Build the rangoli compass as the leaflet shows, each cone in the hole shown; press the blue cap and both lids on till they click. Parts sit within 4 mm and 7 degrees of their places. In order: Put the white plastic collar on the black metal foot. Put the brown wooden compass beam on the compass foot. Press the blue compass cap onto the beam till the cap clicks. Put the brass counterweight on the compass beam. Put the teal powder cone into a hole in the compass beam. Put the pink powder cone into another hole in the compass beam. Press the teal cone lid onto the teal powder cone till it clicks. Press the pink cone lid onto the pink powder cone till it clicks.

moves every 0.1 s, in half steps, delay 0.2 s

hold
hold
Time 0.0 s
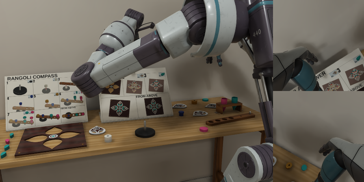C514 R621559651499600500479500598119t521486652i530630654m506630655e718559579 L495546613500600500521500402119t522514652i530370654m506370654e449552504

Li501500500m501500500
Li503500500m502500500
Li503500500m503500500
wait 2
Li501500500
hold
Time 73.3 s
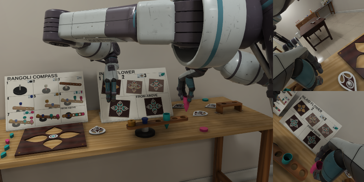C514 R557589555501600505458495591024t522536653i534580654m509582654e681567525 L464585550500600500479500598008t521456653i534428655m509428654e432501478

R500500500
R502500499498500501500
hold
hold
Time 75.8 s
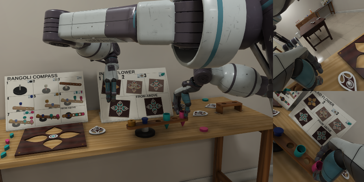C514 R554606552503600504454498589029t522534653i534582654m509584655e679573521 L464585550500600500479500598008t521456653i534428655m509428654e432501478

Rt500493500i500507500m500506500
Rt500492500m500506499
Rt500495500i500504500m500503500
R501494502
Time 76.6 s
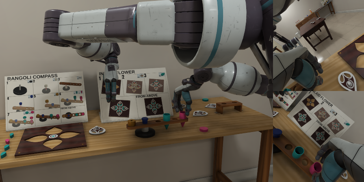C514 R554602553503600504456498590045t521525653i534591654m509591654e679572521 L464585550500600500479500598008t521456653i534428655m509428654e432501478

R552484604501530502500
R556494607499530503500
R553496606499532503500
R553498606502532503500e510486505
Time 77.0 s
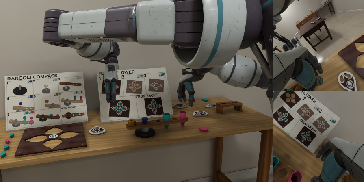C514 R563596570502600503472498596064t521516653i534600654m509600654e681567524 L464585550500600500479500598008t521456653i534428655m509428654e432501478

R553502606504532502500e507486507
R554506608504532502500e502488508
R553508606502532503500e495492508
R553508606501530502500e490492511
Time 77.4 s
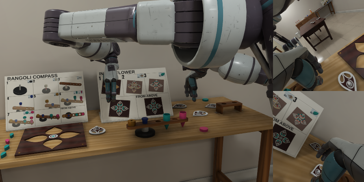C514 R574596591500600503494497600064t521515653i534600654m509601654e683565525 L464585550500600500479500598008t521456653i534428655m509428654e432501478

R553508606503530501500e487492513
R553510606503532501500e482492516
R553508606504532502500e477490516
R550508605502532503500e472488519
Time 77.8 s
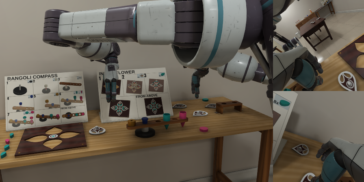C514 R585598613500600503516498599064t521515653i534600654m509601654e682563527 L464585550500600500479500598008t521456653i534428655m509428654e432501478

R550512605502530503500e466488521
R553514606504530502500e461486524
R553516606503530501500e455484525
R552518604503532501500e448480530
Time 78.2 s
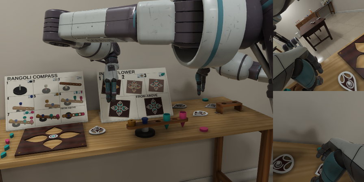C514 R596600634498600502538499593065t521515653i534600654m509601654e676561532 L464585550500600500479500598008t521456653i534428655m509428654e432501478

R549524604502532503500e440478532
R549530604504532502500
R546544598503532501500
R542556587503530501500
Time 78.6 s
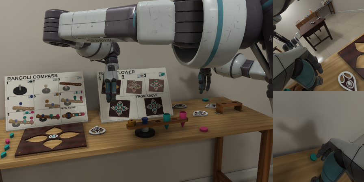C514 R607604656496600503557500582065t521515653i534600654m509601654e666556538 L464585550500600500479500598008t521456653i534428655m509428654e432501478

R530562564503526501500
R518556538503520501500
R506536517
R501512506
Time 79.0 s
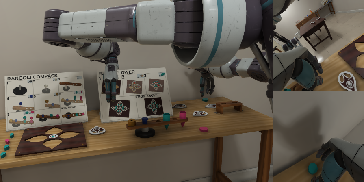C514 R615615671495600502572502569065t521515653i534600654m509601654e647550544 L464585551500600500479500598008t521456653i534428655m509428654e432501478

R498502501503500498500
hold
hold
hold
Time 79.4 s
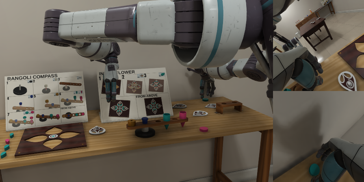C514 R616618673496600504574501567065t521515653i534600654m509601654e642549545 L464585550500600500479500598008t521456653i534428655m509428654e432501478

hold
hold
R498500501
hold
hold
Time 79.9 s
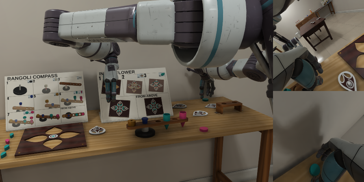C514 R616618673496600504574500567065t521515653i534600654m509601654e642549545 L464585550500600500479500598008t521456653i534428655m509428654e432501478

hold
R499510498502500499500
R499522498503500498500t500504500i500498500m500498500
R499532498503500498500t500506500i500495500m500495500
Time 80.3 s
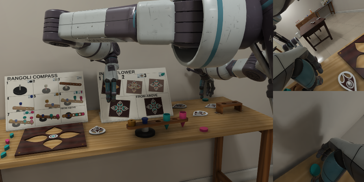C514 R615618673496600504574500567065t521515653i534600654m509601654e641549545 L464585550500600500479500598008t521456653i534428655m509428654e432501478

R500530500
R500520500t500502500i500499500m500499500
Rt501509499i499496500m500497499
Rt501515498i499494499m500494499
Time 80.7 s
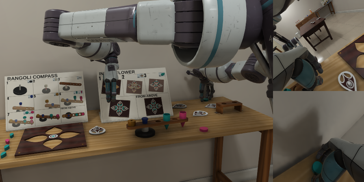C514 R615624673497600506574498567055t521520653i534596654m509596654e640551544 L464585550500600500479500598008t521456653i534428655m509428654e432501478

Rt501519497i499491499m500491498
Rt502525495i499488498m500487497
Rt502521495i499488498m500488498
Rt502519495i499487498m500488498
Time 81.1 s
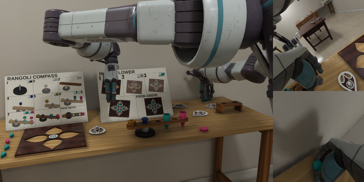C514 R615624673497600506574498567035t522535651i533589654m509590653e639551544 L464585550500600500479500598008t521456653i534428655m509428654e432501478

Rt502520495i499487498m500488498
Rt502522494i499486498m499487497
Rt502523493m499487497
R499498498 L502498499
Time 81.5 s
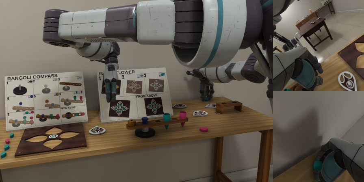C514 R615624673497600506574498567032t522535652i534587654m509588653e639551544 L464585550500600500479500598008t521456653i534428655m509428654e432501478

R498470492500496500500 L517482490
R491438482498492501500e561504496 L538468474
R478422457498486504500e583512487 L562472455
R461432428498480504500e587524477 L577492441499500498500
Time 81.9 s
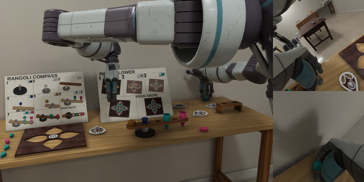C514 R614621672497600506573498568031t522535652i534586655m508587654e642552544 L466583549500600500479500598008t521456653i534428655m509428654e431500477

R449452409496476505500 L585514439
R444464405496476505500 L582530443e495510491
R442474404496476505500 L565556453499500498500e500520500
R442476402496476505500 L549576465e503528505
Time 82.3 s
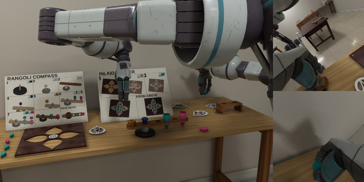C514 R606608657494600505563500578031t522535652i534586655m508587654e659556540 L482582538500600500479500598008t521456653i534428655m509428654e429500474

R442476402496478505500 L530578477
R441480400495478508500 L518562487
R439480401497476507500e530516477 L507534493
R441482400496476505500
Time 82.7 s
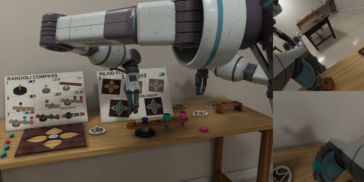C514 R594603638490599504550502586031t522535652i534586655m508587654e669562533 L491596531500600500479500598008t521456653i534428655m509428654e430505475

R443482399496476505500
R442486397497476507500
R441482400497476507500e513516483
R439482401497478507500e509512488
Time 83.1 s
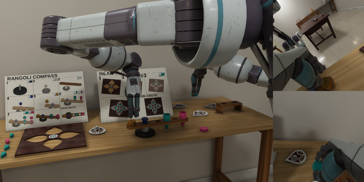C514 R582599618486599501535504594031t522535652i534586655m508587654e674566528 L491599530500600500479500598008t521456653i534428655m509428654e430507475

R441482400499478505500e504512488
R441486400499476505500e501516486
R441486400499476505500e497516488
R441486400500478507500e494518490
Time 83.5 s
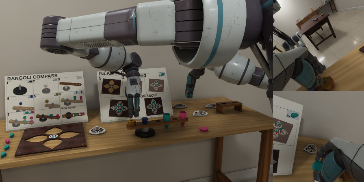C514 R570595598482598499520504598031t522535652i534586655m508587654e677569525 L491599531500600500479500598008t521456653i534428655m509428654e430507475

R441490400500478507500e491520489
R441490400500476507500e487520487
R441494400500476507500e483520487 L501500502
R440498398500478507500e480522486
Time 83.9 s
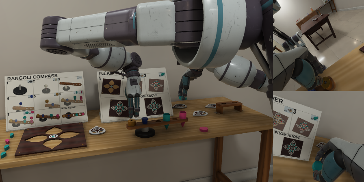C514 R557593578478598497504504600031t522535652i534586655m508587654e676573522 L491599531500600500479500598008t521456653i534428655m509428654e430507475

R441508400501478506500e479526485
R444512405501478506500e479526485
R454520420500482504500e484526482
R466522444500486504500e491520482
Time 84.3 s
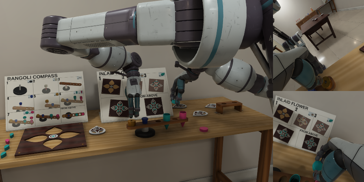C514 R545593557475597495488502599031t522535652i534586655m508587654e672578520 L492599531500600500479500598008t521456653i534428655m509428654e430507475

R481518469e500512488
R495510489499496503500
L500500500
hold
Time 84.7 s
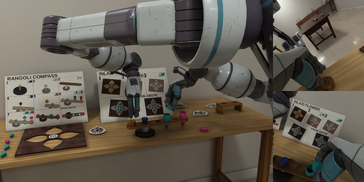C514 R539596547473596494480501598031t522535652i534586655m508587654e669582517 L492599531500600500479500598008t521456653i534428655m509428654e430507475

hold
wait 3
Rm501488496
hold
hold
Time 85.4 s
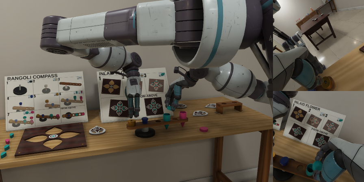C514 R539596547472596493480501598031t522535652i534586655m508587654e670582516 L491599531500600500479500598008t521456653i534428655m509428654e430507475

R499500498i497487496 L498500501
R495500499 L498500504
R491500496 L497502507
R489502497 L495502508
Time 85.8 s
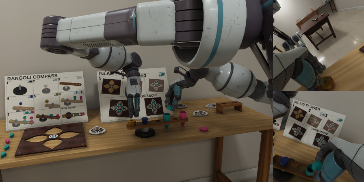C514 R539596547472596493480501598031t522535652i534586654m509587654e670582516 L491599531500600500479500598008t521456653i534428655m509428654e430507475

R489504497 L495504508
R491504496 L495504508
R491506496 L496506505
R493508497 L498506504
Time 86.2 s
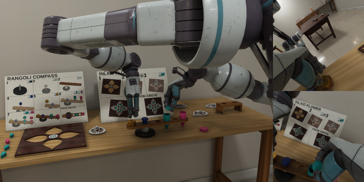C514 R537597546472596493480501598032t522535652i533586654m509587654e668583516 L491599532500600500479500598008t521456653i534428655m509428654e431507476

R493510497 L498508504
R496510498 L498508504
R497510499 L498508501
R498510501 L500508500
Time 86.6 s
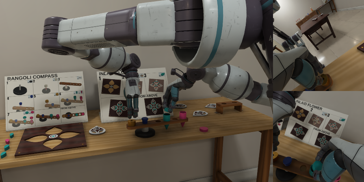C514 R535598546473596493480501598032t522535652i533586654m509587654e666583516 L490600533500600500479500598008t521456653i534428655m509428654e431508476

R498510501 L500508500
R500510500 L499508503
R500508500 L498508501
R497504499 L500508500
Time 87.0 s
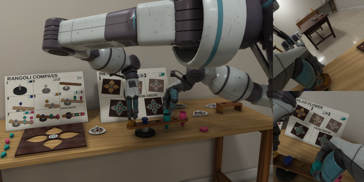C514 R535600546473596493480501598032t522535652i533586654m509587654e666584515 L490602533500600500479500598008t521456653i534428655m509428654e431508476

R495502499 L500506500
R493500497 L500504500
R493500497502500499500
R493500497502500496500
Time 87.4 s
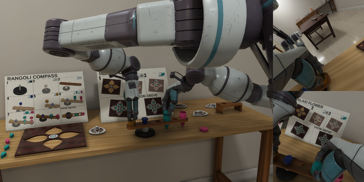C514 R534601546472596493480501598032t522535652i533586654m509587654e666585515 L490604534500600500479500598008t521456653i534428655m509428654e431509477

R492502498504500491500
R492502498506500482500
R493502497505500478500e460484527 L500500500
R495504499507500477500
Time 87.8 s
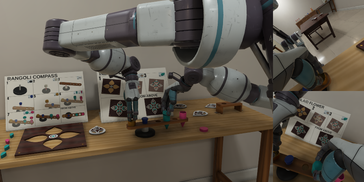C514 R533602545475597495480500598032t522535652i533586654m509587654e663585515 L490604534500600500479500598008t521456653i534428655m509428654e432509477

R496504500506500480500
R499504498505500485500
R500500500502500492500
hold
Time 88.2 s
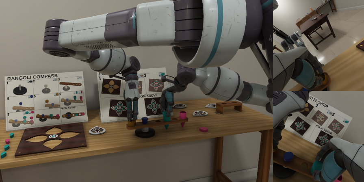C514 R533603545490599499480499598032t522535652i533586654m509587654e656582520 L490604534500600500479500598008t521456653i534428655m509428654e432509477

hold
hold
R499504498502500499500
R501508497
R501508497 L500502500
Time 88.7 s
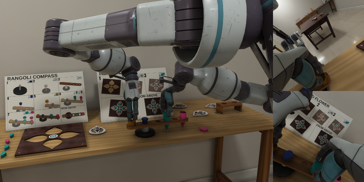C514 R533603545494600500480499598032t522535652i533586654m509587654e654582521 L490604534500600500479500598008t521456653i534428655m509428654e432509477

R500508500 L501504502
R500506500 L501506502
R500508500 L500508500
R500510500 L500510500
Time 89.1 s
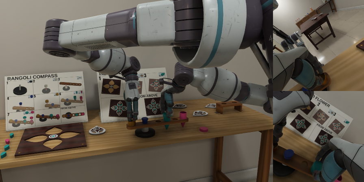C514 R533604545494600501480498598032t522535652i533586654m509587654e654582521 L490604534500600500479500598008t521456653i534428655m509428654e432509477

R501512502 L500512500t501500500
R501514502499500498500i499488497 L500514500
R499516503 L498516501t501500500
Li500499500
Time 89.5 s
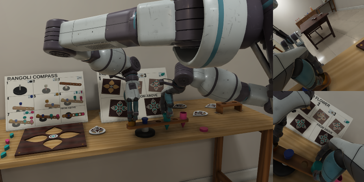C514 R533604545494600501480498598032t522535652i533586654m509587654e654582520 L490604534500600500479500598008t521456653i534428655m509428654e432510477

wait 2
R500508500 L498512501t501504500i500496500m500497500
R500504500 L500506500
R498500501 L500502500t501505500i500495500
R499496503t501518495i499491498m499491497 L497498499t501505501i500496501
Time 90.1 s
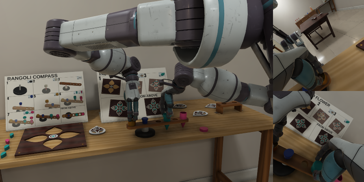C514 R533605545494600501480498598031t523535652i534586654m509587654e654582520 L490604534500600501479499598009t521456653i534428654m509427654e432510477

Rt500506498i500497499m500497499 L497496499t500503501i500500501e501494502
R500496500t500499500i500501500m501500500 L500496500t500499500e501492502
Rm501500500 Li500502500e501496502
Ri500501500m500501500
